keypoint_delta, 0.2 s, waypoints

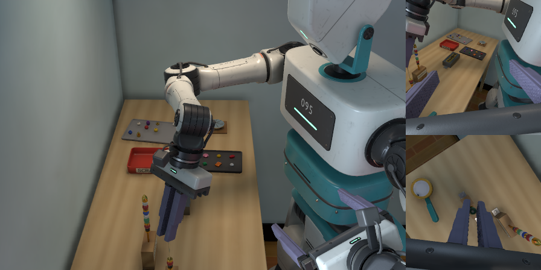R -81 744 745, -23 94 -24, -72 0 69, 13. L 193 600 644, -27 32 91, 89 -29 36, 128. Base. Camera 1780, 0 55 83, 100 1 0

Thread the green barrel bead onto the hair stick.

R500502500497501503503501497 L500500500 B500500500
